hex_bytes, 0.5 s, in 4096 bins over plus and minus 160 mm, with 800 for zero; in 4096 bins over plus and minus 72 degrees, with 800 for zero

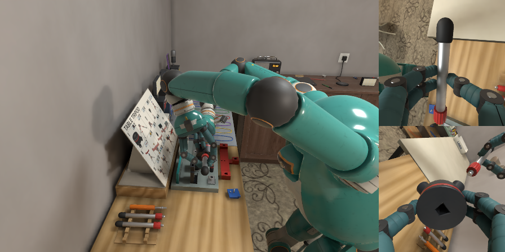R 64 492 742, -8 39 -92, -52 -80 -30, 56, tips 0 -38 145, 12 35 146, -12 35 146. L 48 420 576, 37 85 -37, -92 38 -7, 9, tips 0 14 144, 12 -12 146, -12 -12 146. Base. Camera 747, 1 47 88, 100 -1 0

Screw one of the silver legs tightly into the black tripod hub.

800800800800800800AC5800800800800800800800800800755800804800800800FFF800800800800800800800800800800800800
